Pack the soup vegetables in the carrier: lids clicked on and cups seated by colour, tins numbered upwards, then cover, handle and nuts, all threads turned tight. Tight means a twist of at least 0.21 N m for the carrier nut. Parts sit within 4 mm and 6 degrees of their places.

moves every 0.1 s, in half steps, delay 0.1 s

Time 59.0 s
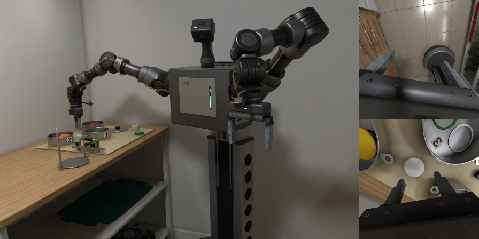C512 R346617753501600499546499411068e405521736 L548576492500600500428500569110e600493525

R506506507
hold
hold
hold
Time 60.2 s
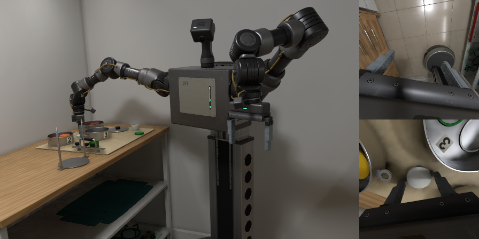C512 R347627756500600500535500406068e405528739 L548576492500600500428500569110e600493525

R500504500
hold
hold
R500500500500500500477
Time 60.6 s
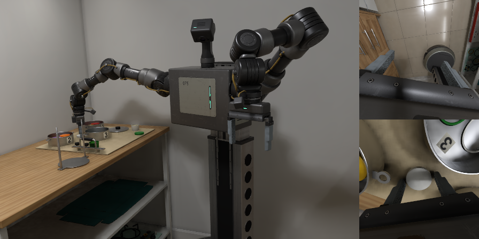C512 R347629756500600500535500406068e404529739 L548576492500600500428500569110e600493525

hold
hold
hold
hold
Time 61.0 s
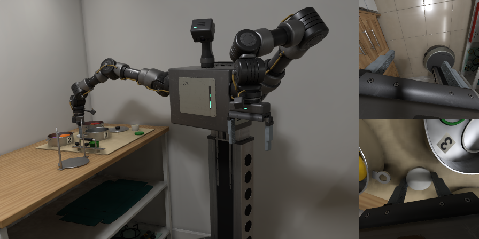C512 R347629756500600500535500406057e404529739 L548576492500600500428500569110e600493525

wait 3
R502486499
R502468499
R507444502
R511430503
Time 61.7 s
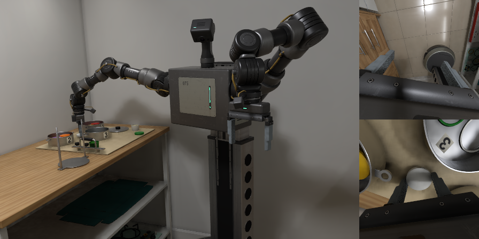C512 R347626756500600500535500406056e405527740 L548576492500600500428500569110e600493525

R518434506
R527450509
R546474517
R564490523e548460535
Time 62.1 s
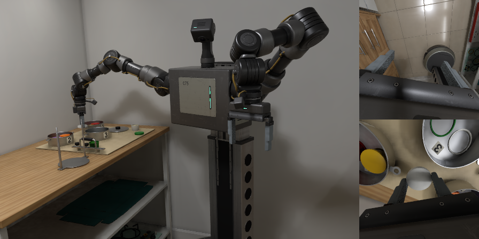C512 R351613757499600500534500406056e410517742 L548576492500600500428500569110e600493525

R584498530
R599498532
R604498533
R604498535
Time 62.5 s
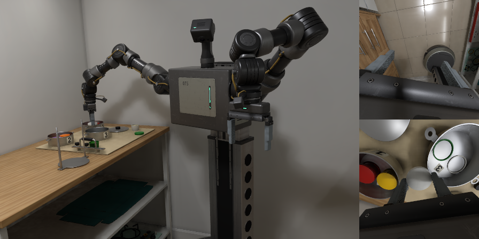C512 R367612762499600500535500406056e422509750 L548576492500600500428500569110e600493525

R604500535
R602500535
R602500535
R602500535e566468516
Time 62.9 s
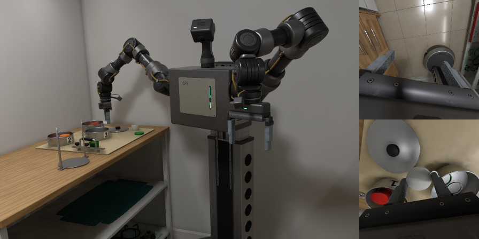C512 R388612770499600500535500406056e438502758 L548576492500600500428500569110e600493525

R604500535
R600498534
R595498533
R586500529
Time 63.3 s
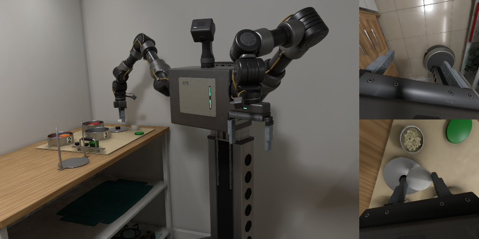C512 R409612777499600500535500406056e452496761 L548576492500600500428500569110e600493525

R564500523
R541500514
R520500507
hold
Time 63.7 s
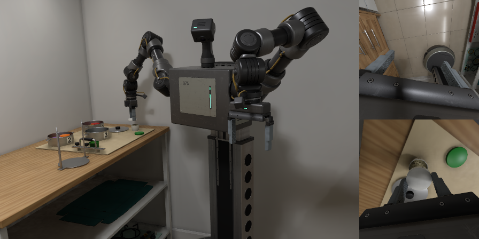C512 R424612781499600500535500406056e462494763 L548576492500600500428500569110e600493525

hold
hold
R502514501500496500500
R504528501500492500500
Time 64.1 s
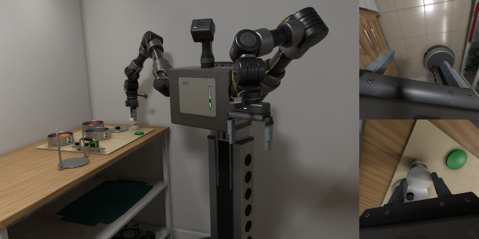C512 R424612782500600500535500406056e462494763 L548576492500600500428500569110e600493525

R502538501500490500500
R502538501500492500500
R502532501
R500524500
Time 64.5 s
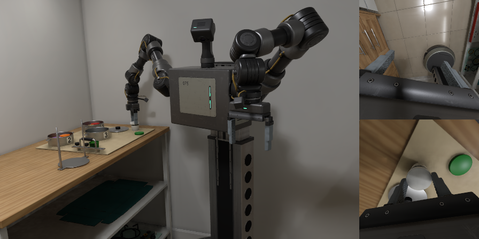C512 R425619782500600500540500408056e460498765 L548576492500600500428500569110e600493525

R500520500
R500518500
hold
R500518500
